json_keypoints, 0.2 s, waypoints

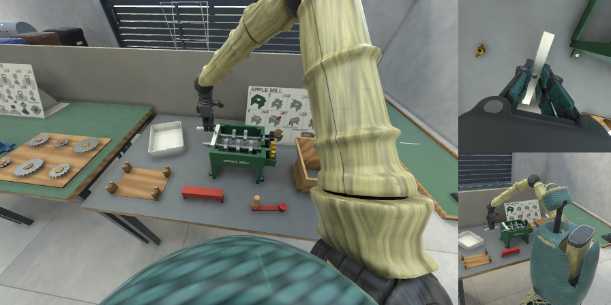R 809 -145 97, -1 0 -100, -91 41 1, 15. Base. Head -19 46. Camera 127 -26 601, 66 -23 -72, -32 -95 0
{"arm": {"points": [810.7, -144.3, 217.3, 825.4, -151.8, 97.2, 793.2, -137.3, 97.5]}, "base": [0.0, 0.0, 0.000], "head": [-0.331, 0.799]}

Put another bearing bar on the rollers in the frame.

{"arm": {"points": [809.6, -145.1, 248.0, 817.8, -149.2, 127.9, 798.7, -141.8, 128.1]}}
